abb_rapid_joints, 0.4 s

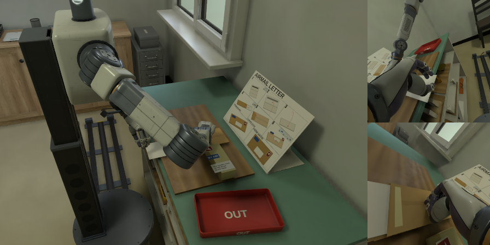R joints 55 52 -100 100 51 -2 7, 471 -106 38, 18 30 -94, 47 81 35, 0, tips 21 44 80, 18 46 123, 6 44 75, -10 40 66, -22 39 60. L joints 17 31 -95 126 -25 -45 54, 188 -100 64, 10 -38 -92, -48 79 -38, 19, tips 15 -30 124, 24 -64 125, 6 -64 125, -10 -40 66, -22 -39 59. Torso joints 792. Base. Camera 58 -1005 854, 27 76 -60, 95 -32 2
T_ROB_R: MoveAbsJ [54.7,51.9,-100.2,100.4,50.9,-1.5,6.8], vmax, fine, tool0;
T_ROB_R: g_MoveTo 0.0;
T_ROB_R: Set_thumb [21.2,44.0,80.2];
T_ROB_R: Set_index [17.5,46.0,123.4];
T_ROB_R: Set_middle [5.9,43.8,74.7];
T_ROB_R: Set_ring [-10.1,40.1,65.8];
T_ROB_R: Set_little [-21.9,38.7,59.8];
T_ROB_L: MoveAbsJ [17.0,31.1,-95.2,125.6,-24.7,-44.7,53.6], vmax, fine, tool0;
T_ROB_L: g_MoveTo 19.2;
T_ROB_L: Set_thumb [15.1,-29.8,124.2];
T_ROB_L: Set_index [24.0,-64.3,125.1];
T_ROB_L: Set_middle [6.2,-63.5,125.3];
T_ROB_L: Set_ring [-10.0,-39.9,65.7];
T_ROB_L: Set_little [-21.6,-38.7,59.5];
Set_torso [791.7];
Set_base [0.0,0.0,0.0];

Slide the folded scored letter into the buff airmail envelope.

T_ROB_R: MoveAbsJ [54.7,51.5,-100.9,99.6,50.9,-1.4,6.8], vmax, fine, tool0;
T_ROB_R: Set_thumb [21.2,44.1,79.9];
T_ROB_R: Set_index [18.6,39.0,120.5];
T_ROB_R: Set_middle [5.9,43.8,74.8];
T_ROB_R: Set_ring [-10.1,40.1,65.7];
T_ROB_R: Set_little [-21.8,38.8,59.7];
T_ROB_L: MoveAbsJ [19.6,29.7,-97.6,124.9,-24.0,-46.0,48.4], vmax, fine, tool0;
T_ROB_L: g_MoveTo 19.1;
T_ROB_L: Set_thumb [15.1,-29.8,123.7];
T_ROB_L: Set_index [23.9,-64.9,125.1];
T_ROB_L: Set_ring [-10.1,-39.9,65.8];
T_ROB_L: Set_little [-20.9,-38.6,59.2];
Set_base [0.0,-0.1,0.0];
